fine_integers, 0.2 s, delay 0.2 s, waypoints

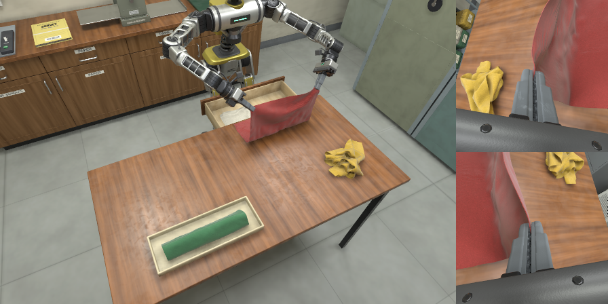R 635 -209 1014, 45 66 -61, 80 0 60, 2. L 637 143 1016, 45 -66 -60, -80 0 -60, 2. Base. Camera 1453 -721 1845, -58 28 -76, 43 90 1
63524,-20881,101381,-16983,-21891,-13699,176,63702,14257,101598,16969,-21864,13761,176,0,0,0

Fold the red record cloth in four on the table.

66414,-20910,97781,-16875,-22097,-14376,0,66490,14305,97903,16771,-22181,14428,0,-3,-1,2
